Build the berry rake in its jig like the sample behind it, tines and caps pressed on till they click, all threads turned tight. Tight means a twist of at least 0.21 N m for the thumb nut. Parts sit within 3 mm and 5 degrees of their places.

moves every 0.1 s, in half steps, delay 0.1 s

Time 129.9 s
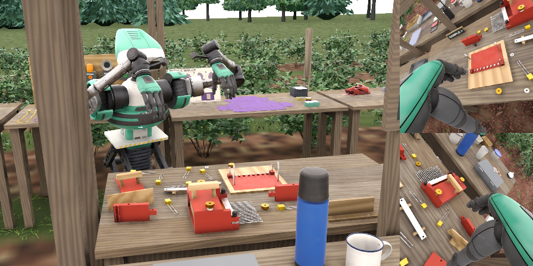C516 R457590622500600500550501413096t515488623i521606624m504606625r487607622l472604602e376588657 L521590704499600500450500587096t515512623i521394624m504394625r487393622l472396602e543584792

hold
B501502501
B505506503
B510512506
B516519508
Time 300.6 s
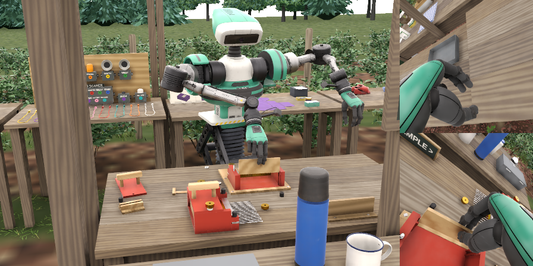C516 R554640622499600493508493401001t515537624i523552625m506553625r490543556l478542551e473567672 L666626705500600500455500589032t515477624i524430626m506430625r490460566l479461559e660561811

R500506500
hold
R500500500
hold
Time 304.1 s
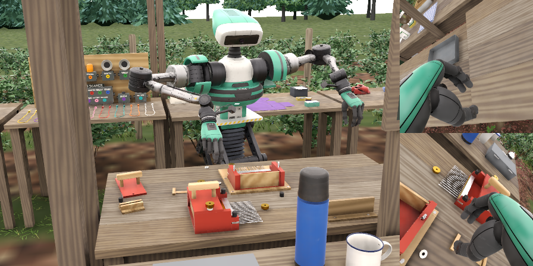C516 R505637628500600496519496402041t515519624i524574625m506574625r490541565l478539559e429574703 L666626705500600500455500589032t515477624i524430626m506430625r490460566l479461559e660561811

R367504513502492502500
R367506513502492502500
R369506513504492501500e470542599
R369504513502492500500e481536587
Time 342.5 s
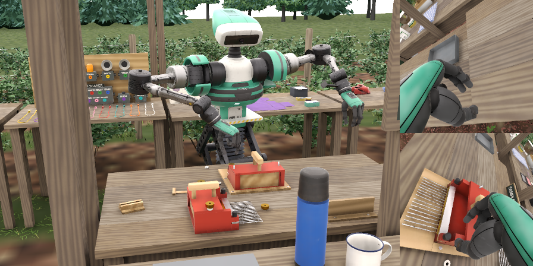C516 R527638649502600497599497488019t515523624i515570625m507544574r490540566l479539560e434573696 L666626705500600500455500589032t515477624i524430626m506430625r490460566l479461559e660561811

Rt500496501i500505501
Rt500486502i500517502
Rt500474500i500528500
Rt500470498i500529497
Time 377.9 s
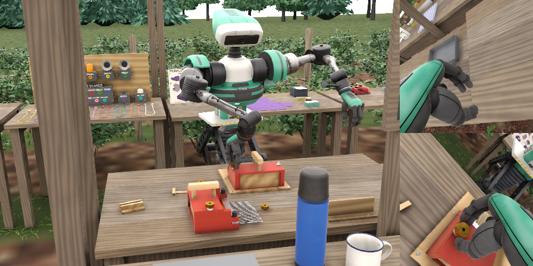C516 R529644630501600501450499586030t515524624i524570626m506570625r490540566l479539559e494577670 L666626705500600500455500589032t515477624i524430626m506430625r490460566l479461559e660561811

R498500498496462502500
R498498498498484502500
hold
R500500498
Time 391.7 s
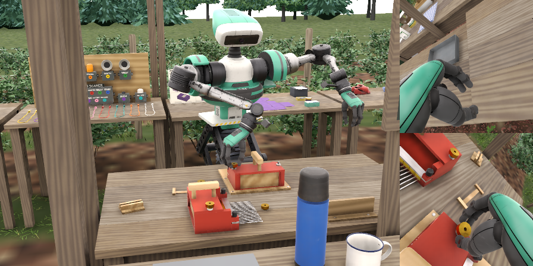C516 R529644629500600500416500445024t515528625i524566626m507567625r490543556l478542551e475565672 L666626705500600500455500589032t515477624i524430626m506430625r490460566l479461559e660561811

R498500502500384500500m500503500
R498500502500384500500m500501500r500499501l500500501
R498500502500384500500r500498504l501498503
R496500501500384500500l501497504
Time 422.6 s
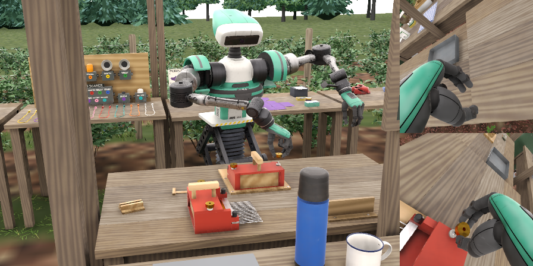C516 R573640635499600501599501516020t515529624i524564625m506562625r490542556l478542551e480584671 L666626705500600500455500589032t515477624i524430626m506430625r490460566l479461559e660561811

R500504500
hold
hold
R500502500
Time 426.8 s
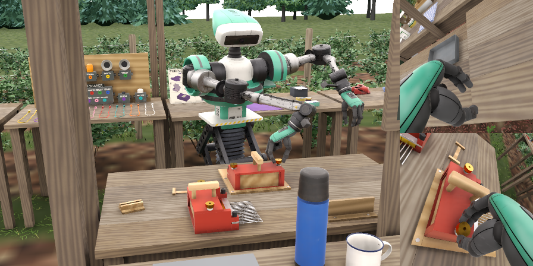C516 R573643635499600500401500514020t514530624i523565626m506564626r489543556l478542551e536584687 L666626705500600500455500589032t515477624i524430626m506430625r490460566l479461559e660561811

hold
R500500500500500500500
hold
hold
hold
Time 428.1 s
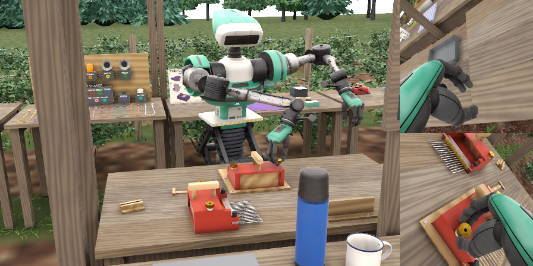C516 R573643635500600499437500423027t514526624i524568626m506567626r489543556l478542551e508575672 L666626705500600500455500589032t515477624i524430626m506430625r490460566l479461559e660561811

R499500504502380500500e397466485
R498500502500380500500t500499500m500502499r500499502l500499501
R498500502500380500500t501500500m500501499r500500504l501498505
R498502502502380500500i500499500r500499504l500498504e402492505
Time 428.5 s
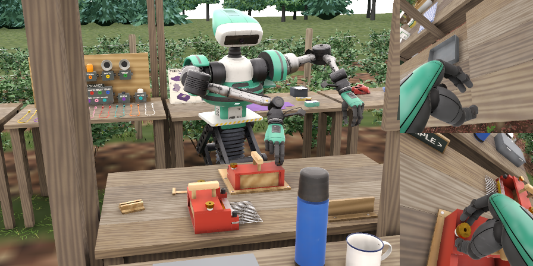C516 R573643635499600500504500400032t514524624i524570626m506570626r490542557l478541551e488571670 L666626705500600500455500589032t515477624i524430626m506430625r490460566l479461559e660561811

R498498500502388498500r500498507l501498506
R498498498502400498500e443486509
R498500498502410500500l501499504
R499498496500416498500r500500502
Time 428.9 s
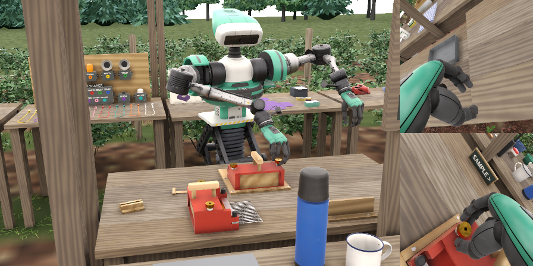C516 R573644636499600500571501429031t515524624i524569626m506570625r490540564l478539558e476568672 L666626705500600500455500589032t515477624i524430626m506430625r490460566l479461559e660561811

R500500498500422498500
R501498496500426498500
R501498496502422500500e506566497
R502500498502414500500e524588497
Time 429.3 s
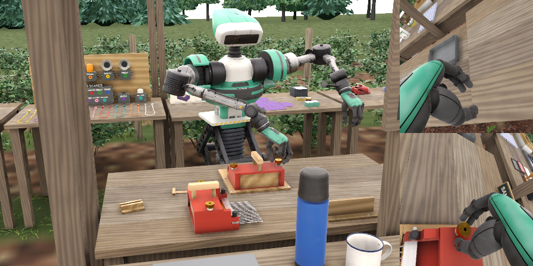C516 R573643635500600500597500475031t515524624i524569626m506570625r490540566l479539559e475575671 L666626705500600500455500589032t515477624i524430626m506430625r490460566l479461559e660561811

R498502500500406500500e542588499
R500498500500396498500
R500502500500388498500
R502500500500390498500
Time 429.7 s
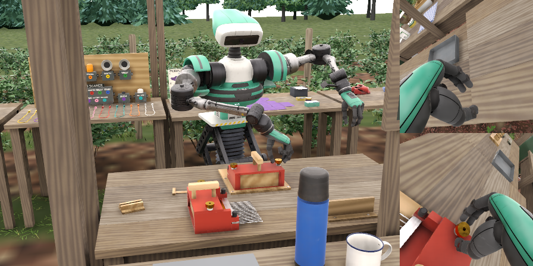C516 R573644635500600500592500540031t515524624i524569626m506570625r490540566l479539559e489588671 L666626705500600500455500589032t515477624i524430626m506430625r490460566l479461559e660561811

R502502500498396500500
R502500500498414502500
R502498500498434502500
R498496500498452502500
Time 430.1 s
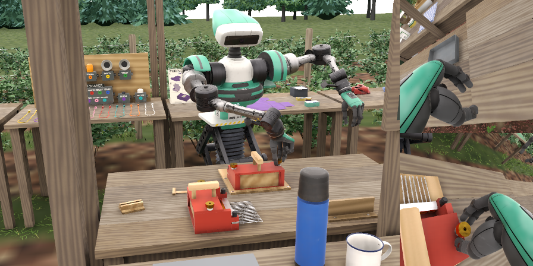C516 R573644635501600501548498588031t515524624i524569626m506570625r490540566l479539559e515587675 L666626705500600500455500589032t515477624i524430626m506430625r490460566l479461559e660561811

R496496502496470502500e587484535
hold
hold
hold
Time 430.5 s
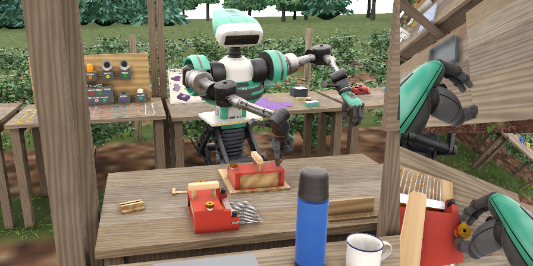C516 R573644636501600501532499595031t515524624i524569626m506570625r490540566l479539559e526585680 L666626705500600500455500589032t515477624i524430626m506430625r490460566l479461559e660561811

hold
hold
R502498500500502500500t500501500i500497500m500498500e489500493
R500498500500504500500t500507500i500494500m500495500e478502489
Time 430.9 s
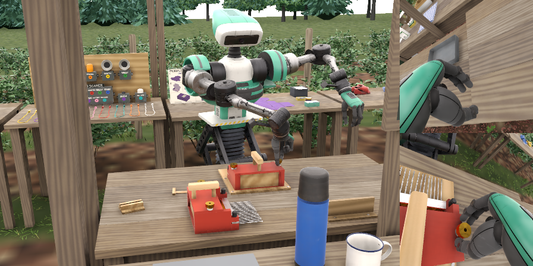C516 R573643636500600500532500595031t515524624i524569626m506570625r490540566l479539559e525585679 L666626705500600500455500589032t515477624i524430626m506430625r490460566l479461559e660561811

R498500498t500505500i500494500e485502492
R500500498500504500500t500504500i500494500m500495500e492500497
R500500498500516500500t500499500i500499500m500495500e455504482
R500500498500532500500t500501500i500498500m500499500
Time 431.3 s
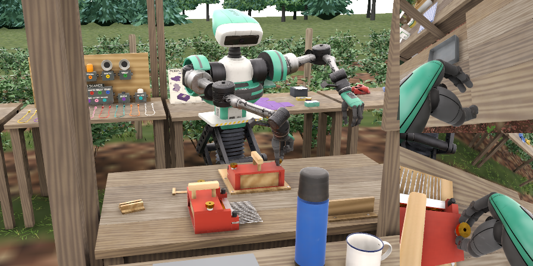C516 R573644635500600500535500594023t515527625i524564626m506565625r490540566l479539559e521585677 L666626705500600500455500589032t515477624i524430626m506430625r490460566l479461559e660561811

R498500498500552500500t500507498i499495498m500499499r500500499l500501499
R498500498500572498500t501513497i499492498m500496498r500500497l501500498
R498498500500590498500t502515496i498491497m500494497l501501497
R498496500500604498500r500500497e360504492
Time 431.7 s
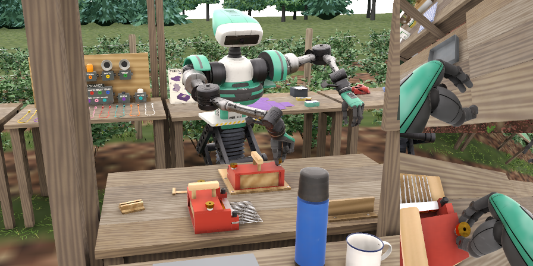C516 R573644635499600500574501567020t513529624i524564626m506564625r490540563l479539557e497588671 L666626705500600500455500589032t515477624i524430626m506430625r490460566l479461559e660561811

R498498502500612498500i498490497m500493497r500500497l501501497
R500496502500610498500t504513497
R500496502500602498500r500500497l500500498e424470506
R500496502500594498500r500501497l500500498
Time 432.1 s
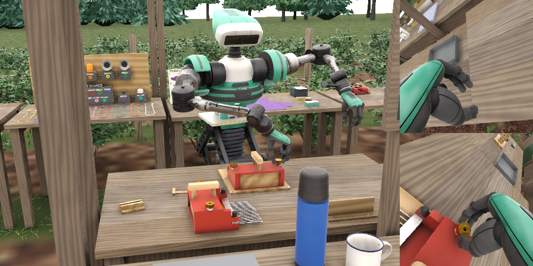C516 R573644635499600500600501509019t513529624i524563626m506563625r490540561l479540555e477585672 L666626705500600500455500589032t515477624i524430626m506430625r490460566l479461559e660561811

R500498502500588498500
R500498502500584498500t504514496m499494498r500501497l500501498
R500498502500586498500
R500498502500592500500
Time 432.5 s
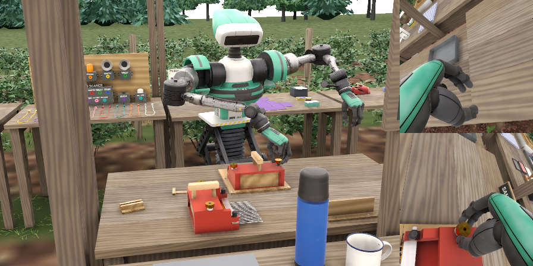C516 R573644636500600501587500452019t514529624i524563626m506563625r490541558l478540552e472580672 L666626705500600500455500589032t515477624i524430626m506430625r490460566l479461559e660561811

R502496502498598500500t505513496r500501499l500501499e535496491
R502498502498606500500
R502498502498614500500e577504490
R502496500500620500500
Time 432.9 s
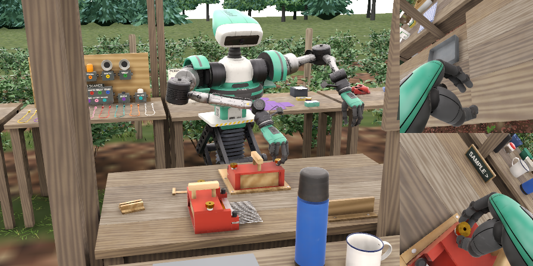C516 R573644636500600501537501407019t514529624i524564626m506563625r490542556l478542551e482581670 L666626705500600500455500589032t515477624i524430626m506430625r490460566l479461559e660561811

R502496500498622500500
R504498499498622502500e614520508
R504496499500622502500
R504496499500622502500e614518524
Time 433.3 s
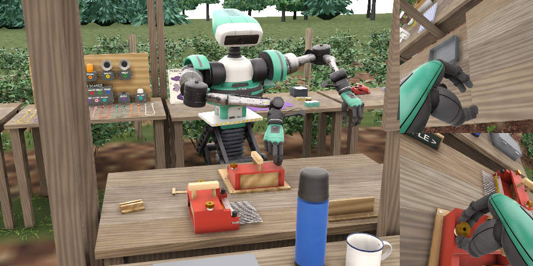C516 R573644636501600500448501414019t515529624i524563626m506562625r490542556l478542551e502584671 L666626705500600500455500589032t515477624i524430626m506430625r490460566l479461559e660561811

R502496500500622502500e613504530
R502496500500620502500
R502496500500616502500t503514496m500496498r500501499e609490549
R502498500500596500500e597484550
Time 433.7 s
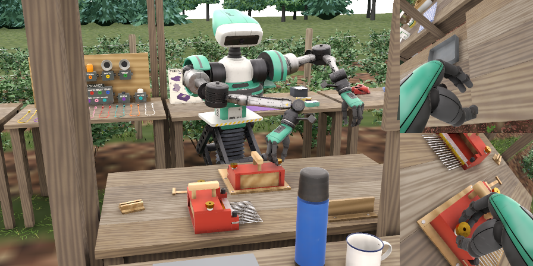C516 R573644636500600501405501469019t514529624i524563626m506562625r490542556l478542551e523585678 L666626705500600500455500589032t515477624i524430626m506430625r490460566l479461559e660561811

R502496500498574500500
R502496500500546500500
R500498500500522500500
Rt505512497i498491497m500496499
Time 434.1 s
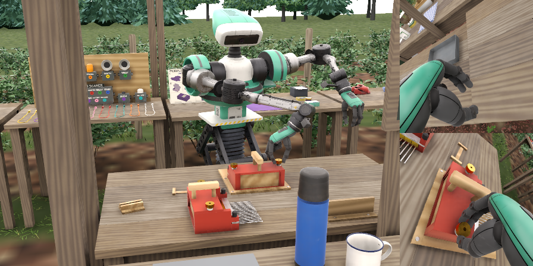C516 R573644635500600500401500515019t514529624i524564626m506563625r490543556l478542551e536584687 L666626705500600500455500589032t515477624i524430626m506430625r490460566l479461559e660561811

Rt505513497i498490497m500495499
Rt505514497
R500496500500496500500t503508498i499493498m500497499
R500498500500482500500t500502499i500498499m500499499e473490475
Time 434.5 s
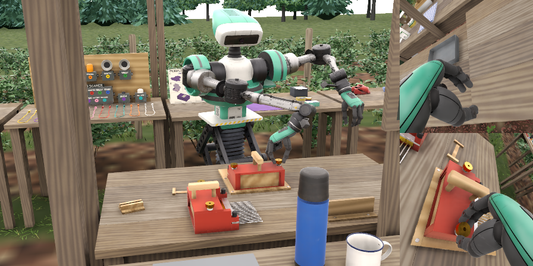C516 R573644636500600500401500515019t515529624i524564626m506563625r490543556l478542551e536584686 L666626705500600500455500589032t515477624i524430626m506430625r490460566l479461559e660561811

R500498500500460500500t499499500i500501500m500501500
R500498500500432500500t499498500i500501500m500502500
R500496500500408500500t500498500i500501500m500502500
R498498500500392500500t500497500i500502500m500503500
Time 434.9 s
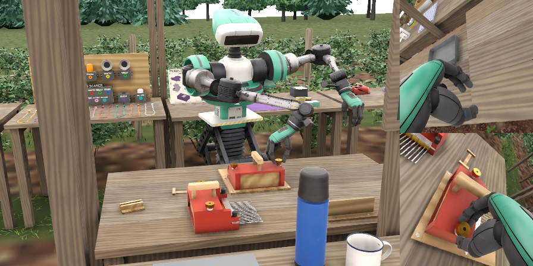C516 R573643635500600500402500482024t514527624i524566626m505565625r490543556l478542551e523580678 L666626705500600500455500589032t515477624i524430626m506430625r490460566l479461559e660561811

R498500502500384500500i500503500m500503500e400462460
R498502502500380500500m500503500
R499500504500380500500i500502500r500499501l500500501e398462477
R499500504500380500500r500498504l501498503
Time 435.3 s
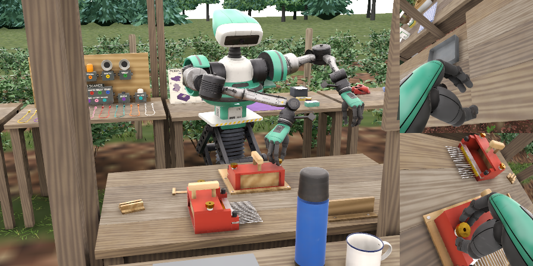C516 R573644635500600500444500417029t514525624i524569626m506569625r490543556l478542551e503574671 L666626705500600500455500589032t515477624i524430626m506430625r490460566l479461559e660561811

R498498502500380500500l501498505e394474491
R498500502500378500500t501499500m501500500r500499507l500499503
R500500500500380500500i499500499r500499505l500500502e404490504
R500500500500388498500r500499504l500500502
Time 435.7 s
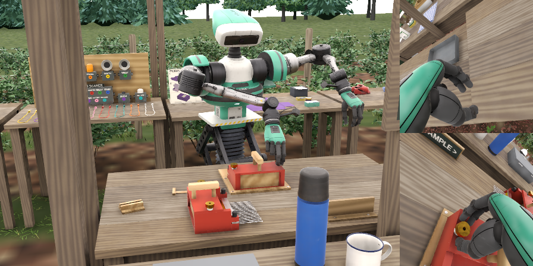C516 R573644636499600500524500403030t515524624i524570626m506569625r490541562l478540555e483570670 L666626705500600500455500589032t515477624i524430626m506430625r490460566l479461559e660561811

R500500500502398500500r500500502e447486509
R500500500502406500500r500500502
R501498496502416498500l500500502
R499500496502424498500
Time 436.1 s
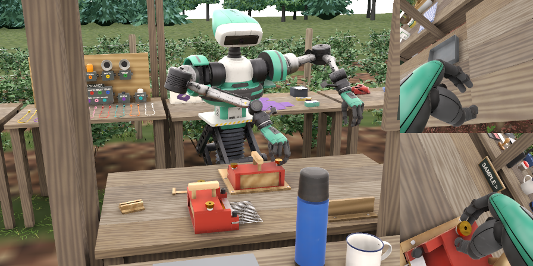C516 R573644636499600500581501441031t515524624i523570625m506569625r490540565l478540557e475569672 L666626705500600500455500589032t515477624i524430626m506430625r490460566l479461559e660561811

R499498496500428498500
R502498498500422500500l501500501
R500500500500416500500l501499501
R500500500500410500500
